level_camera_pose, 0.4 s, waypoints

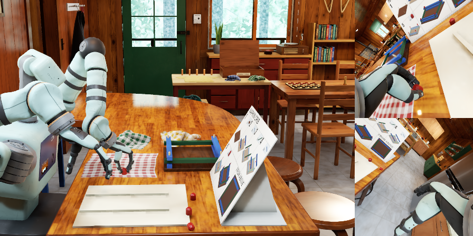R -210 384 1003, 1 100 0, 98 0 -20, 81, tips 13 -10 103, 18 89 104, 3 90 105. L -191 579 1531, 0 100 -2, -86 -1 -52, 12, tips 13 -25 104, 17 -51 106, 3 -50 106. Base. Camera 1626, 0 24 97, 100 0 0
R448596501501600500598500480081t500500500i500500500m500500500 L452645633500600498414499448012t500500500i500500500m500500500 B500500500

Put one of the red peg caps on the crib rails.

R448596501500600500598500480081 L463634646501600499411500455000t500490497i500507497m500503499
